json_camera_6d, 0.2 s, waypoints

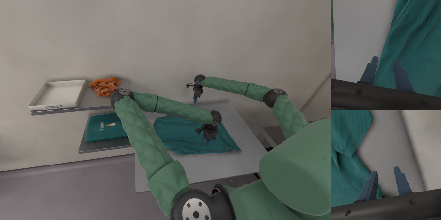R 258 -90 1331, -6 68 73, 4 -73 68, 34. L 261 202 996, -5 74 67, -14 -67 73, 34. Base. Camera 966, 2 -74 -67
{"right": {"position": [0.258, -0.090, 1.331], "rotation": [-0.998, -0.067, -0.016, 0.038, -0.728, 0.685], "gripper": 0.034}, "left": {"position": [0.261, 0.202, 0.996], "rotation": [-0.988, 0.058, -0.141, -0.143, -0.671, 0.728], "gripper": 0.034}, "base": [0.000, 0.000, 0.000]}

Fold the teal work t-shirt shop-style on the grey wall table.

{"right": {"position": [0.221, -0.085, 1.327], "rotation": [-0.996, -0.087, 0.012, 0.072, -0.734, 0.676], "gripper": 0.038}, "left": {"position": [0.210, 0.204, 0.995], "rotation": [-0.990, 0.061, -0.126, -0.134, -0.666, 0.733], "gripper": 0.037}, "base": [0.000, 0.000, 0.000]}
